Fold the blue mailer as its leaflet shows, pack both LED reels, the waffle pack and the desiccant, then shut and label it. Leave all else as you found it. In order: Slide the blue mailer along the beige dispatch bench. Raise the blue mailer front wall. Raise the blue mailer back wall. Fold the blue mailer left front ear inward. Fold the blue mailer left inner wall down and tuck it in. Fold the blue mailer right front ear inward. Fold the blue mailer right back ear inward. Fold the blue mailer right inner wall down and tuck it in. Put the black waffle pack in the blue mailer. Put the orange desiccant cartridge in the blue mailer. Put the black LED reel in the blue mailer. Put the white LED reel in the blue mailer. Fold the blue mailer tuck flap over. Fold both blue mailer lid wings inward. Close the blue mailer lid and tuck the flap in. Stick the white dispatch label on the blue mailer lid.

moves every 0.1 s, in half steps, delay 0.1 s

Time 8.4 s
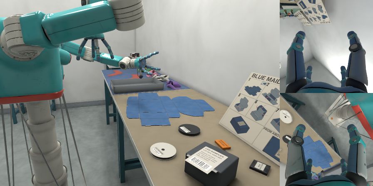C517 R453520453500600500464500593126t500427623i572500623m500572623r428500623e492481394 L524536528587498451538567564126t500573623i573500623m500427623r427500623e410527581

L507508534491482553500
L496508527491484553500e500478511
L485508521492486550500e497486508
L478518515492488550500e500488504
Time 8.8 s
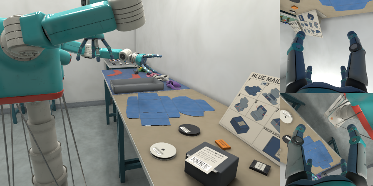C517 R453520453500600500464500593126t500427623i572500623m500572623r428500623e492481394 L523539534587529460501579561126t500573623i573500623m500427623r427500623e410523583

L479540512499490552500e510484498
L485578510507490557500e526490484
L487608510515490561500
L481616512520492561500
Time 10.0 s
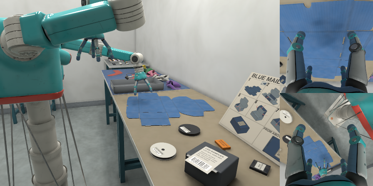C517 R453520453500600500464500593126t500427623i572500623m500572623r428500623e492481394 L504585544514599493429515569126t500573623i573500623m500427623r427500623e428519566

L475506508510496520500
L480504508508498516500
L485502506505498513500
L492498501503498507500
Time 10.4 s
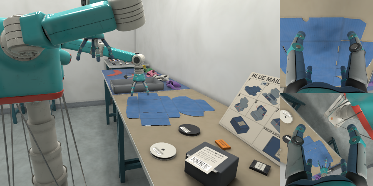C517 R453520453500600500464500593126t500427623i572500623m500572623r428500623e492481394 L500587545501600499426501568126t500573623i573500623m500427623r427500623e430518562

L496496500
hold
L498498501
hold
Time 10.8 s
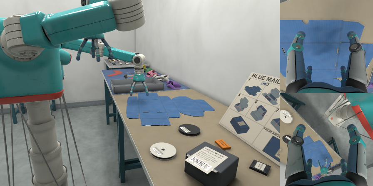C517 R453520453500600500464500593126t500427623i572500623m500572623r428500623e492481394 L499587546500600500426500567126t500573623i573500623m500427623r427500623e430518562

hold
hold
L497496499
L497494499
L497494499
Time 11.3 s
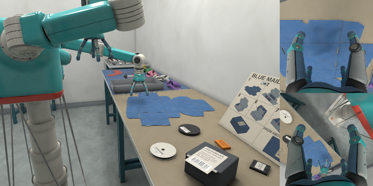C517 R453520453500600500464500593126t500427623i572500623m500572623r428500623e492481394 L499587545500600500426500567126t500573623i573500623m500427623r427500623e430518562

hold
hold
hold
R496518500502512510500 L498526501501502502500
R496540500504526522500 L496550501
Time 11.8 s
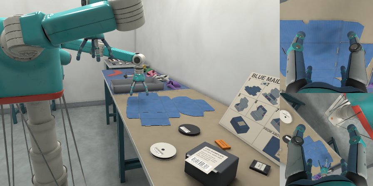C517 R453522453497600501467499595126t500427623i572500623m500572623r428500623e492483393 L499588546500600500426500568126t500573623i573500623m500427623r427500623e430519561

R495560498508538531500 L497540499
R492570497508546538500
R489576498510548541500
R490578497510548541500 L497496499
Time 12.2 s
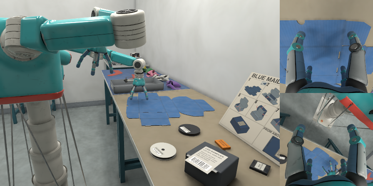C517 R451536453473596511500489599126t500427623i572500623m500572623r428500623e493498382 L499594546499600500427499568126t500573623i573500623m500427623r427500623e431522559

R490580497510550541500
R490578497509550539500
R489578498509548539500
R489578498510548541500
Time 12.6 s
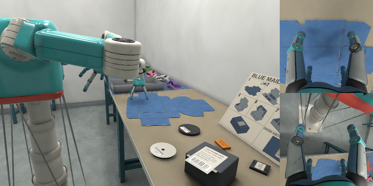C517 R449554453453583531540488591126t500427623i572500623m500572623r428500623e487516366 L499594546499600500427499568126t500573623i573500623m500427623r427500623e431522559

R490578497510550541500
R490578495510550541500
R488578496509548539500
R486580497509548539500
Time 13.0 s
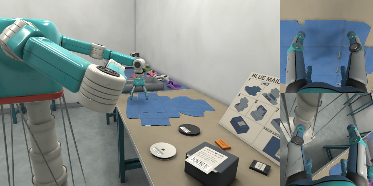C517 R447571453446563555572501570126t500427623i572500623m500572623r428500623e475532352 L499594546499600500426499568126t500573623i573500623m500427623r427500623e431522559

R487580499510548541500
R487578499510550541500
R487578499509550539500
R486580497507550540500
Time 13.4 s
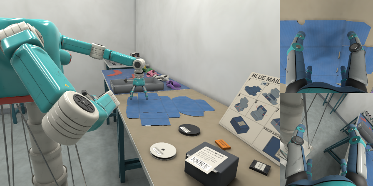C517 R445588454454543578589522540126t500427623i572500623m500572623r428500623e458546343 L499594546499600500426499568126t500573623i573500623m500427623r427500623e431522559

R487578499510548541500
R487578499510550541500
R485580499510550541500
R486580501507550540500
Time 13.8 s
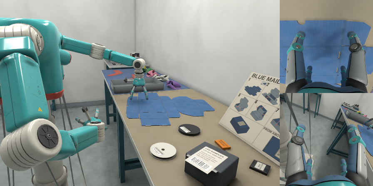C517 R443605454475526593587548510126t500427623i572500623m500572623r428500623e433561342 L499594546499600500426499568126t500573623i573500623m500427623r427500623e431522559

R490584508507548540500
R500584517508546538500
R516566530505530524500
R525542537502512510500
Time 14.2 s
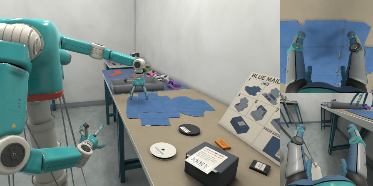C517 R444622457499517598571569488126t500427623i572500623m500572623r428500623e412573354 L499594546499600500426499568126t500573623i573500623m500427623r427500623e431522559

R521518526
R507504508
R500498500
hold
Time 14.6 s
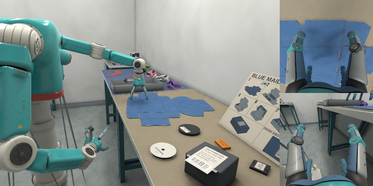C517 R446625461500517599571570488126t500427623i572500623m500572623r428500623e414575358 L499594546499600500426499568126t500573623i573500623m500427623r427500623e431522559

hold
hold
hold
R497494499 L500498500
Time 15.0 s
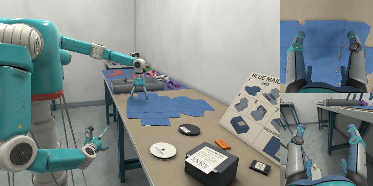C517 R446625461500517599571570488126t500427623i572500623m500572623r428500623e414575358 L499594546499600500426499568126t500573623i573500623m500427623r427500623e431522559

hold
hold
R500498500
hold
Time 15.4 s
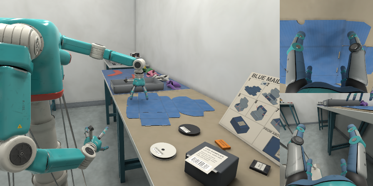C517 R446625461500517599571570488126t500427623i572500623m500572623r428500623e414575358 L499594546499600500426499568126t500573623i573500623m500427623r427500623e431522559

L499506498
L500524496499498498500
L502538495
L501542497
